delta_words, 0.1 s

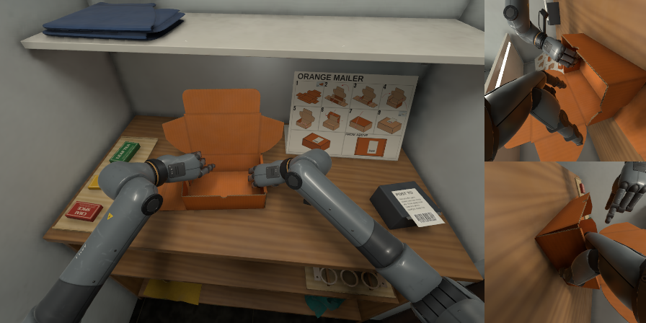R 68 571 457, -3 86 52, -100 -2 -3, 4, tips 16 39 122, 25 59 124, 6 60 124, -14 63 120. L -146 463 441, -6 54 84, -100 2 -8, 70, tips 17 12 122, 29 -105 124, 6 -44 78, -13 -40 69. Base. Head 0 46. Camera 597, 0 72 70, 100 0 0

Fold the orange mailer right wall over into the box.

R right 6 down 7 near 2 tipnear 1 close 4t504518492i499489496m500495498r500500500 L left 3 down 1 away 1 tipnear 2 close 2t500497501i499504501m500500497r500500498 B500500500
